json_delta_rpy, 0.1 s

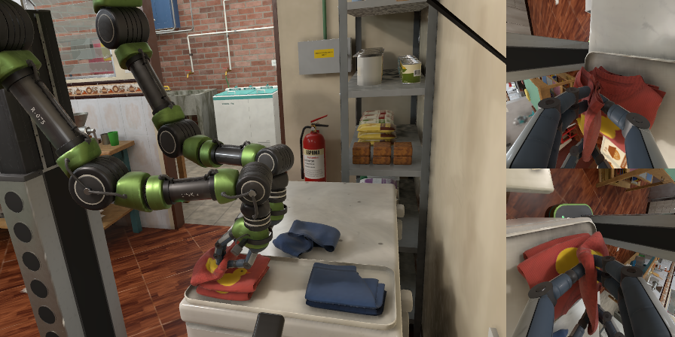R 481 -94 104, -68 11 -72, -73 -2 69, 3, tips 0 -14 145, 12 7 148, -12 6 149. L 481 23 103, -69 -8 -72, 73 -2 -69, 3, tips 0 13 146, 12 -8 148, -12 -7 148. Base. Camera 849 -861 598, -32 90 -30, 95 31 -9

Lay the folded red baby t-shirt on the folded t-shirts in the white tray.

{"right": {"position": {"x": 1.7, "y": 0.0, "z": -2.0}, "rotation": {"roll": 0.1, "pitch": 0.2, "yaw": 0.0}, "grip": 0.00}, "left": {"position": {"x": 1.9, "y": -0.2, "z": -2.0}, "rotation": {"roll": 0.0, "pitch": 0.1, "yaw": 0.0}, "grip": 0.00}}
